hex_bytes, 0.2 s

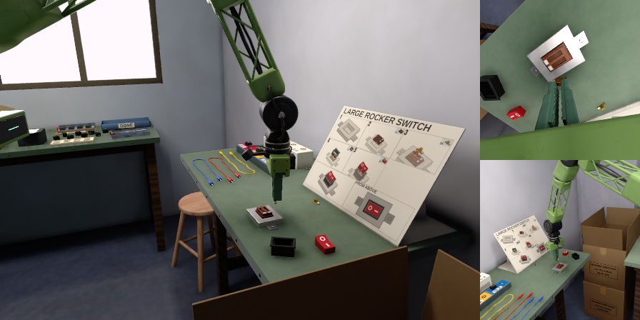R 92 368 805, 0 100 0, -3 0 100, 7. Base. Camera 422, -1 30 96, 100 2 0

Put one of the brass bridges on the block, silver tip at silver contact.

91682B83C8107F5569FEC800800800
